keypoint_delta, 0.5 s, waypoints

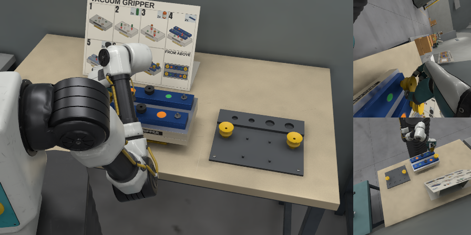R -221 781 942, -3 90 44, -100 0 -7, 21, tips 16 21 124, 16 71 125, 7 45 63, -10 43 55, -22 42 50. Base. Camera 938, 0 68 73, 100 1 0

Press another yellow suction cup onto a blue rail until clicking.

R500502499485500499516500501t501521495i503479494m500500500r500500500l501499501 B500500500
